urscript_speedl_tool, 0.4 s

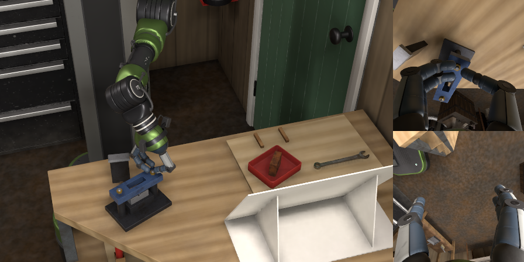R -561 1101 1055, 0 100 0, -8 0 -100, 126, tips 0 -75 146, 12 74 147, -12 74 147. L -110 1177 1137, 0 100 0, 83 0 -55, 8, tips 0 12 129, 12 -13 131, -12 -12 131. Base. Camera 1285, 0 67 74, 100 0 0

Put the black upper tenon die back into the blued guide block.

speedl(in_tool([0.000, 0.000, 0.000, 0.00, 0.00, 0.00]), a=5) # right
rq_move(0) # right
set_thumb([0.000, 0.000, 0.000]) # right
set_index([0.000, 0.000, 0.000]) # right
set_middle([0.000, 0.000, 0.000]) # right
speedl(in_tool([0.003, -0.120, -0.043, 0.05, 0.02, 0.84]), a=5) # left
rq_move(183) # left
set_thumb([0.000, 0.036, 0.001]) # left
set_index([0.000, -0.030, 0.000]) # left
set_middle([0.000, -0.030, 0.000]) # left
set_base([0.000, 0.000, 0.000])
